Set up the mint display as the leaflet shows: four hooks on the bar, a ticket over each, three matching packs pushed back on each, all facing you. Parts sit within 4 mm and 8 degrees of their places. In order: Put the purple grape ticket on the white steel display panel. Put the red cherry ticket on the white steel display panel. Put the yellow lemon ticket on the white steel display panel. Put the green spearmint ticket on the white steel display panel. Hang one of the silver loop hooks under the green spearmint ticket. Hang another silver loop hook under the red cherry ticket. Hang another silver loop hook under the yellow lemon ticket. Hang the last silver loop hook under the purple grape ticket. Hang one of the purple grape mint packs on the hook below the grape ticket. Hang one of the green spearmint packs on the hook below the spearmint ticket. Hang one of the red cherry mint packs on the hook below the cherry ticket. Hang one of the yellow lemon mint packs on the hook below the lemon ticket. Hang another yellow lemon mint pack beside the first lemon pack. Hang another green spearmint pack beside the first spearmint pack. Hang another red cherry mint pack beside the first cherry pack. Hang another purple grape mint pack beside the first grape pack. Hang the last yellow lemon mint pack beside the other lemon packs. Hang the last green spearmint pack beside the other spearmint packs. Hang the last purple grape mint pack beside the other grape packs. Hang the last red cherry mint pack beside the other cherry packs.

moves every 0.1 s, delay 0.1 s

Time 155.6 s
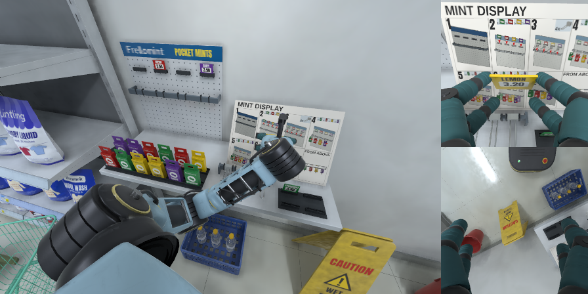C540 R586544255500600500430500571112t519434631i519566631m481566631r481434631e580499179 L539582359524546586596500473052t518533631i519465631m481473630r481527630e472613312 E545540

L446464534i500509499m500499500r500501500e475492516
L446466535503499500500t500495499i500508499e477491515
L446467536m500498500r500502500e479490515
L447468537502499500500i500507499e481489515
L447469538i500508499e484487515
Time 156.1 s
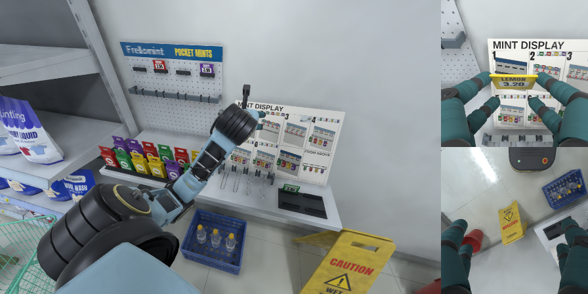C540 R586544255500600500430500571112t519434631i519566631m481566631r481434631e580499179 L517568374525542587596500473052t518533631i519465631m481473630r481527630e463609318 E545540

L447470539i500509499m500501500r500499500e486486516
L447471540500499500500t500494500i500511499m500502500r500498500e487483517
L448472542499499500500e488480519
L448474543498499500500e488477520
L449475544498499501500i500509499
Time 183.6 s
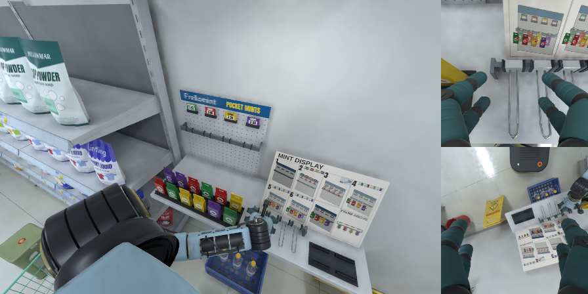C540 R586543255500600500430500571112t519434631i519566631m481566631r481434631e580499179 L543671334528575560590500457067t518541631i519458631m481459631r481541631e452623289 E545540

hold
hold
hold
L498500501
hold
hold
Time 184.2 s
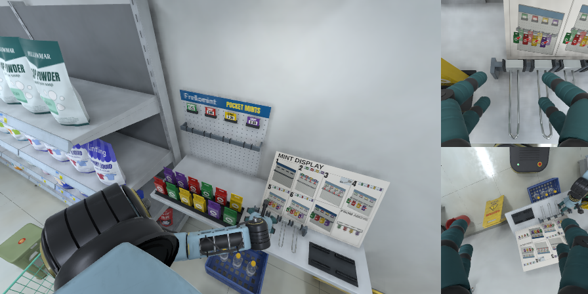C540 R586543255500600500430500571112t519434631i519566631m481566631r481434631e580499179 L542671335528575560590500457067t518541631i519458631m481459631r481541631e451623289 E545540

hold
hold
Lt500486500i500509500m500509500r500491500
Lt500491502i500504502m500508500r500492500
Lt500491502i500504502m500508500r500492500
Lt500492501i500504501m500507500r500493500
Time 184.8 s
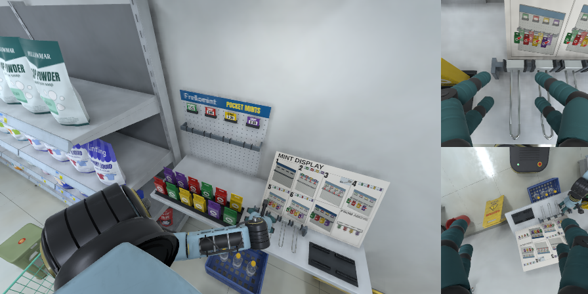C540 R586543255500600500430500571112t519434631i519566631m481566631r481434631e580499179 L542671335528575560590500457053t518532633i519463632m481466631r481534631e451623289 E545540

Lt500490500i500506501m500506500r500493500
Lt500489499i500506500m500506500r500493500
Lt500489499i500506500m500506500r500494500
Lt500490499i500506500m500506500r500494500
Lt500490499i500506500m500506500r500494500
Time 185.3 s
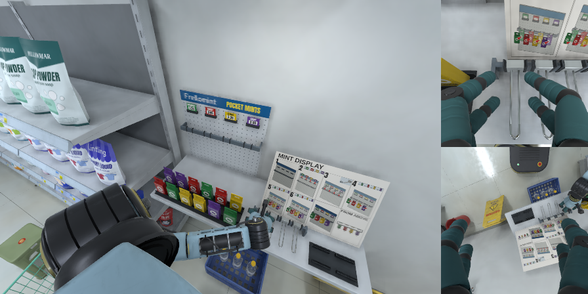C540 R586543255500600500430500571112t519434631i519566631m481566631r481434631e580499179 L542671335528575560590500457030t518516632i519471633m481474631r481525631e451623289 E545540

Lt500492499i500506500r500496500
Li500506500
Li500506500
Li500506500
Li500506500
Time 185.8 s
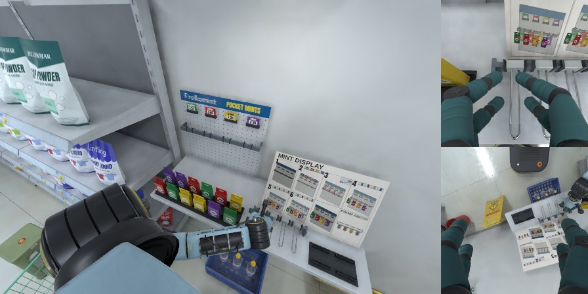C540 R586543255500600500430500571112t519434631i519566631m481566631r481434631e580499179 L542671335528575560590500457013t518508631i519479633m481478631r481521631e451623289 E545540

L501502504i500506500
L505506511i500507499
L508509518500499500500i500507499
L509512521i500507499
L508513518i500506499e513498510
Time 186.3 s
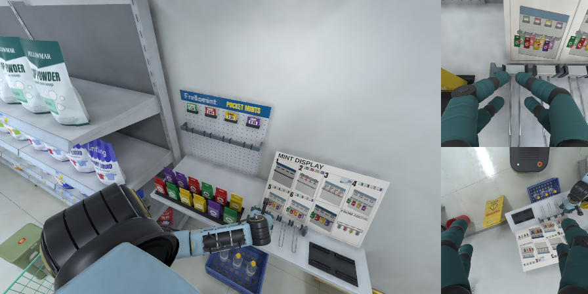C540 R586543255500600500430500571112t519434631i519566631m481566631r481434631e580499179 L545674340528575560591500458004t518508631i519488632m481479631r481521631e455623290 E545540

L505513512
L502511507
hold
hold
hold
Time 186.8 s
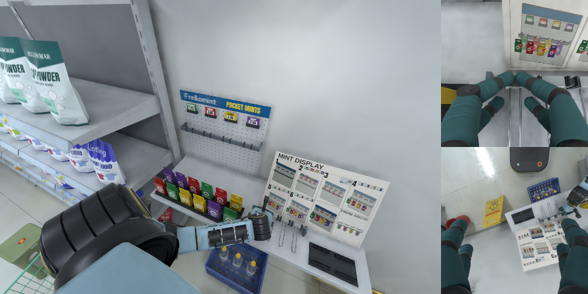C540 R586543255500600500430500571112t519434631i519566631m481566631r481434631e580499179 L546678343528575560591500458000t518508631i519492631m481479631r481521631e458623292 E545540

hold
Lt500499500m500505500r500495500
Lm500505501r500495501
hold
Lt501499500m500505500r500494500
Lm500505500r500493499
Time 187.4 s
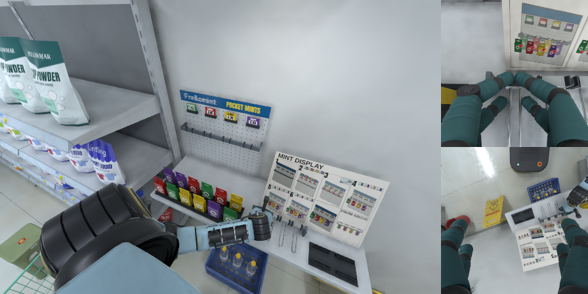C540 R586544255500600500430500571112t519434631i519566631m481566631r481434631e580499179 L546678343528575560591500458000t519508631i519492631m481484632r481517632e458623292 E545540

Lt500500499m500504499r500492498
Lt500501500m500505499r500491498
Lm500507498r500490497
Li500500499m500509497
Lm500510496
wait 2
L500493499
L500487499
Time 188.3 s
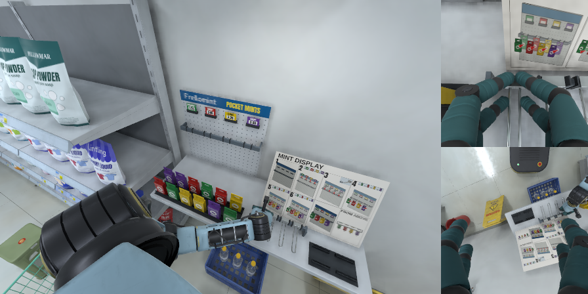C540 R586544255500600500430500571112t519434631i519566631m481566631r481434631e580499179 L546678343528575560591500458000t519508631i519492630m481486632r481515632e458623292 E545540

L500482500
L499479500
L499474500
L498467500e496498506
L492458506e492496510
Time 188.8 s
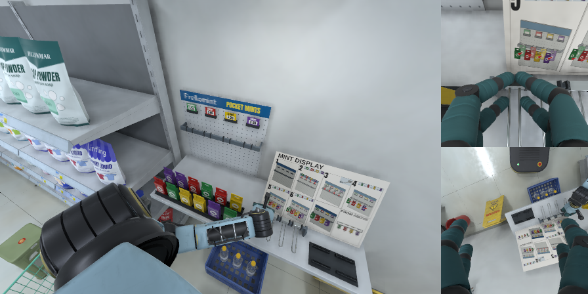C540 R586544255500600500430500571112t519434631i519566631m481566631r481434631e580499179 L546670343528575560591500458000t519508631i519492630m481485632r481515632e456622293 E545540

L484452514e486494515
L474451523
L466452531
L461454535500500500500
L459455537e471483522
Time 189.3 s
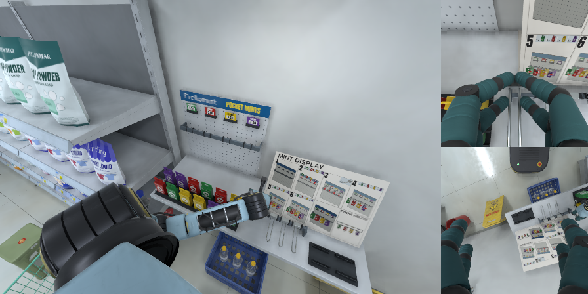C540 R586543255500600500430500571112t519434631i519566631m481566631r481434631e580499179 L538650351528575560591500458000t519508631i519492630m481486632r481515632e447619300 E545540

L458456538e471481522
L457457539e471479522
L456459539500500501500e472479519
L456462539e473478517
L455463540e475478514
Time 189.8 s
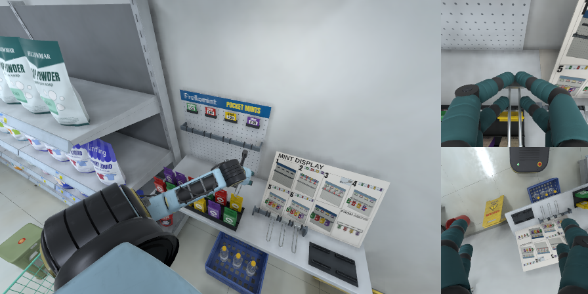C540 R586543255500600500430500571112t519434631i519566631m481566631r481434631e580499179 L520633367528575559590500457000t519508631i519492630m481486631r481515632e435610308 E545540

L454465540e476478512
L453467541e478479510
L453470542e481480509
L452473543e484481508
L451475543499500501500
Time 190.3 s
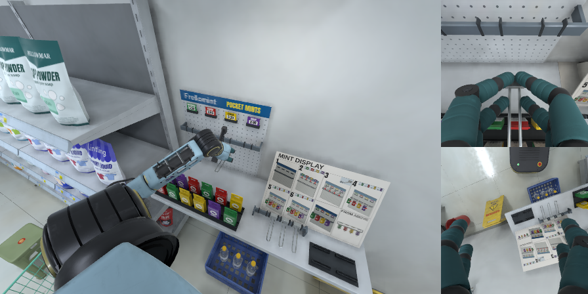C540 R586543255500600500430500571112t519434631i519566631m481566631r481434631e581499179 L501619385528576559590500457000t519508631i519492630m481486631r481515632e425602312 E545540

L450478544
L450481544
L449484545
L449487545e495484510
L448491545e496482512
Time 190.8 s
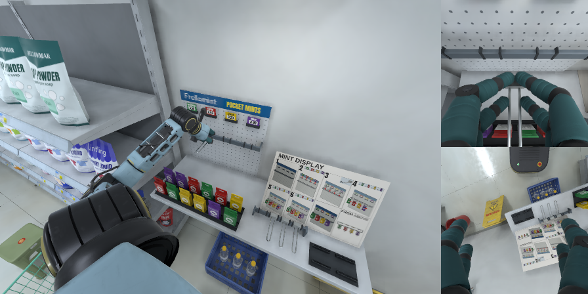C540 R586543255500600500430500571112t519434631i519566631m481566631r481434631e581499179 L480612405528577558590500456000t519508631i519492630m481486631r481515632e422595315 E545540

L448494545
L448497545
L451500545
L465506542500499501500
L480510538
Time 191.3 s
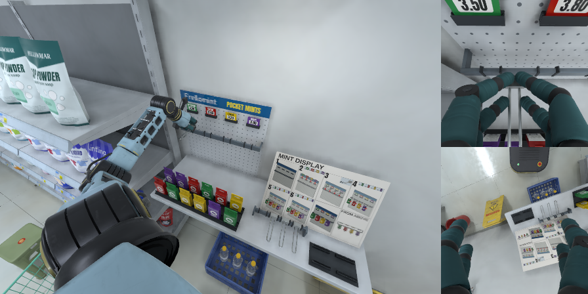C540 R586543255500600500430500571112t519434631i519566631m481566631r481434631e581499179 L460611424528577557590499456000t519508631i519492630m481486631r481515632e424587323 E545540

L492509525
hold
hold
hold
hold
